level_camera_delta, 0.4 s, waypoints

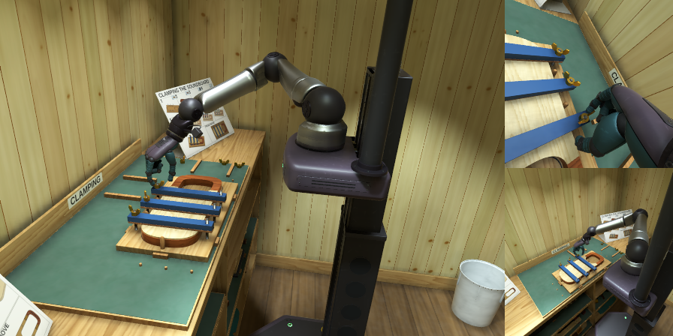R -262 541 1099, 0 100 0, -83 0 -55, 28, tips 15 16 124, 16 74 125, 6 43 74, -10 40 66, -21 39 59. Base. Camera 647, 2 41 91, 100 -5 0

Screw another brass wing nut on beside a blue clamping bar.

R496500510500500500502t500499500i499504501m500500499r500500500l500500499 B499500500
